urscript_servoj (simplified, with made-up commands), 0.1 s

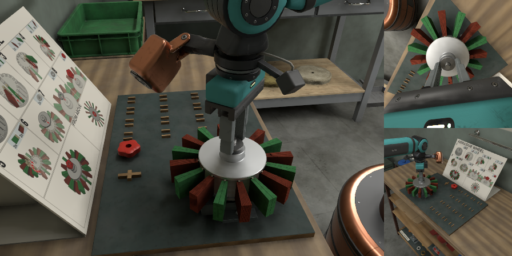R joints -19 8 95 0 77 50, 696 221 123, 0 0 -100, 51 86 0, 35. Camera 755 647 441, 2 -82 -57, -100 -1 -1
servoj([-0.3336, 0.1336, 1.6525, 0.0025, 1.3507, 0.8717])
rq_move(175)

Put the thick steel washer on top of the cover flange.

servoj([-0.3332, 0.1340, 1.6610, 0.0025, 1.3413, 0.8713])
rq_move(197)
